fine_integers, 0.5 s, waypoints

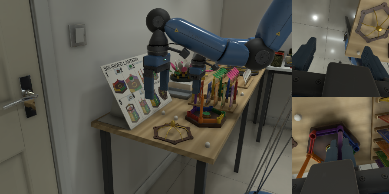R 480 16 120, 0 -1 -100, 0 -100 1, 11. L 483 418 235, 0 0 -100, 0 -100 0, 94. Base. Camera 126 1092 489, 48 -81 -34, -86 -51 0
48032,1620,12027,31359,-21,42,1093,48263,41754,23471,-31415,-1,6,9400,0,0,0

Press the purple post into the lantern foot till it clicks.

48035,1622,10833,31385,-16,82,0,48254,41736,23480,-31416,0,3,9400,3,2,1
